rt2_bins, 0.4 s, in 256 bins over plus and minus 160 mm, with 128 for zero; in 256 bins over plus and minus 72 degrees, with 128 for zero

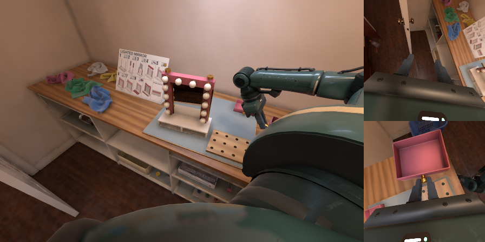R 239 -548 196, -57 -22 -79, -35 94 0, 14. L 459 273 486, 70 6 -71, 9 -100 0, 54. Base. Head -35 44. Camera 96 -46 605, 59 -41 -69, -57 -82 0

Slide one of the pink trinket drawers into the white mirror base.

0 128 128 128 128 128 128 255 128 128 128 128 128 128 129 127 130 128 128 128
